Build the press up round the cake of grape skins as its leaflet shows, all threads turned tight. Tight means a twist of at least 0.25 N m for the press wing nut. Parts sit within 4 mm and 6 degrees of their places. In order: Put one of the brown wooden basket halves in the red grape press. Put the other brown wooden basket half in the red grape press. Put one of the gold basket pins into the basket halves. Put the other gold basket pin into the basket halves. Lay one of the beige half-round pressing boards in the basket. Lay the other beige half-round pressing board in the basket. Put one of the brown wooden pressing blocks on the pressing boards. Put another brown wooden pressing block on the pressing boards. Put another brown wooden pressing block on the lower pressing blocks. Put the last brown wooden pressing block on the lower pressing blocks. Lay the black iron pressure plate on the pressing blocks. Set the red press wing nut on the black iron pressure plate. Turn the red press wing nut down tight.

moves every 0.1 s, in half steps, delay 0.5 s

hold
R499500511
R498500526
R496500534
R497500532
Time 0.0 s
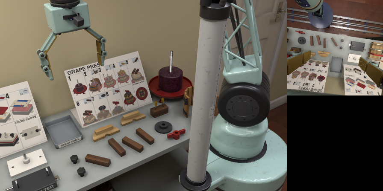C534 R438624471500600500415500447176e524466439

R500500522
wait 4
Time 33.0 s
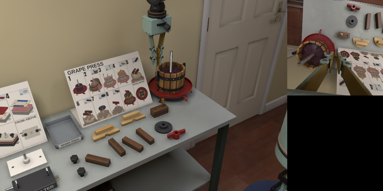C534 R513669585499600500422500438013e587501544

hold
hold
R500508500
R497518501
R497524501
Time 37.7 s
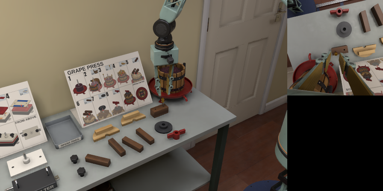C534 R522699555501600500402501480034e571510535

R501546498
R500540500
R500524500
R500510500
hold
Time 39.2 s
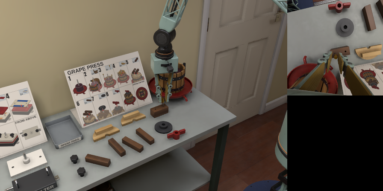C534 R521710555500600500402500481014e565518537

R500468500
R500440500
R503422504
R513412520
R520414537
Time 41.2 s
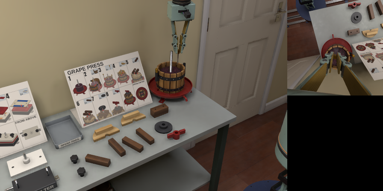C534 R545658599499600500402499480013e609488548

R512526521
R504512509
R501504503
hold
hold
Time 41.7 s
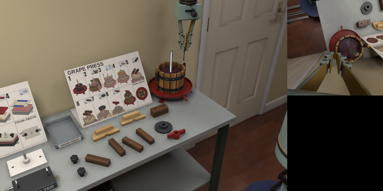C534 R555667617498600500402498480013e610494561

R501510498
R501518498
R500524500
R500526500
R499536502
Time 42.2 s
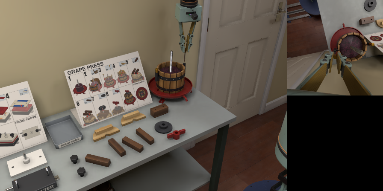C534 R555669618499600502402499480013e610494561

R500546500
R500548500
R500542500
R500530500
R500520500
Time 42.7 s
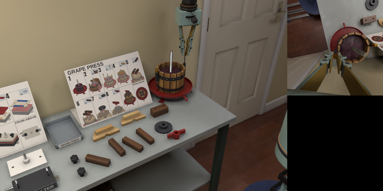C534 R555676618499600502402499480013e607498565

R500508500
hold
hold
R500502500500500500521
hold
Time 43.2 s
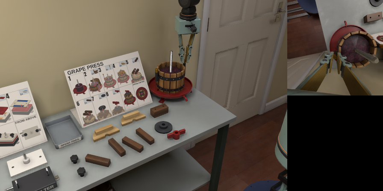C534 R555686618499600502402499480013e603504569

hold
R500500500
hold
hold
R500498500
R500484500
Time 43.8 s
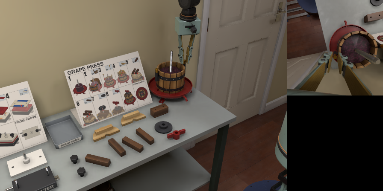C534 R555686618499600502402499480035e602504569

R500466500
R500436500
R498414499
R496402496500496500500
R488404487498488499540
R470428470499472497540
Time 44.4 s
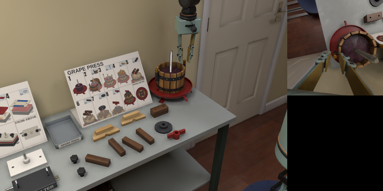C534 R555683618499600502402499480035e604502567

R450454453499454497540
R431480437499440497540
R427494428499432497540
R422502423499428497540
R423504426498428499531
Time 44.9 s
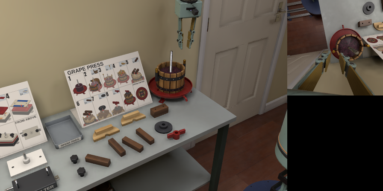C534 R552659615498600502405499470038e613490555

R425508427498430499500
R427518428497432501500
R426534429497434501500
R431544432497436501500
R433550433497438501500
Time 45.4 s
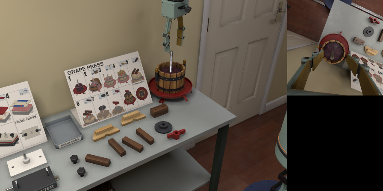C534 R532656596500600502442502419108e602490544

R432552435498438504500
R432552435498438504500
R432552435498438504500
R432552435496438503500
R432552435497438501500
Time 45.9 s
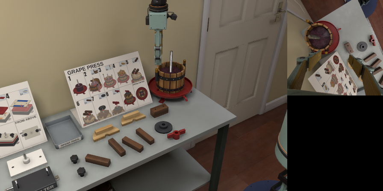C534 R512665576501600502502502400110e586498536

R432552435498440504500
R433552433498438504500
R435552434498438504500
R432552435498438504500
R432552435498438504500
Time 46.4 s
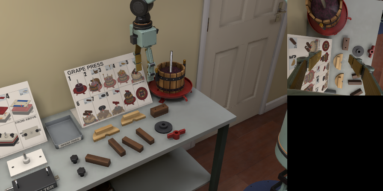C534 R493679559502600501559500419110e570510529

R432552435498438504500
R432552435498440504500
R432552435498440504500
R432554435497438505500
R433554437497438505500
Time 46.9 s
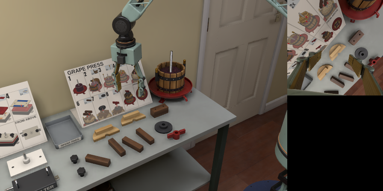C534 R475693540502600501594499467110e554525519

R437548442498444504500
R445542448498452504500
R461530462499464506500
R477520479499478506500
R491508491
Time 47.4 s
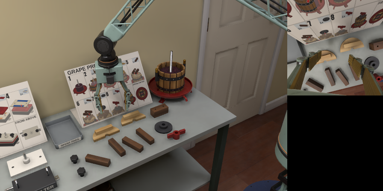C534 R456707522502600501597498526110e540542509

R496504498
hold
R499500502499500502500
hold
hold
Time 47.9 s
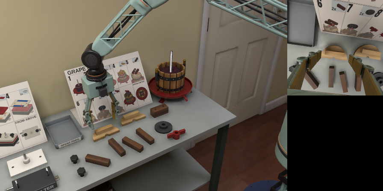C534 R447714513501600501585499553110e535552503

R500508500
R500518500498500499500
R500532500
R500538500
R500532500
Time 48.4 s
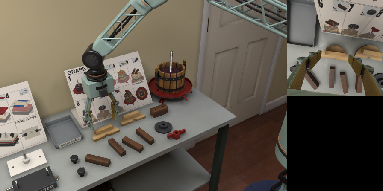C534 R447714514500600500585500553110e535551504

R500520500
R500508500
hold
hold
R500498500500500500468
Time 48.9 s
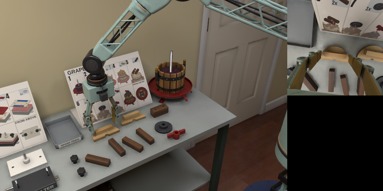C534 R447722514501600500585500553110e532557504

hold
hold
hold
hold
hold
hold
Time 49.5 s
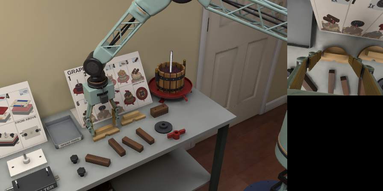C534 R447723514500600500585500553110e532558504

hold
R500486500
R504468502500502500500
R521448508500516500500
R540438518500532500500
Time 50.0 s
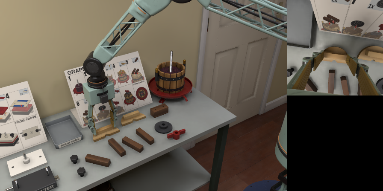C534 R447723514500600500585500553089e532558504

R564442529498548499500
R580454537499562497500
R587464546498570495500
R587462546499570493500
R585462549499570493500
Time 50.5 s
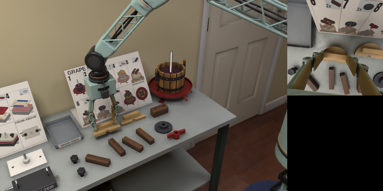C534 R451713515498600500591501542089e537547505

R582462550501570494500
R583462553501570494500
R581462554500570496500
R578462559500570496500
R577462561500570496500
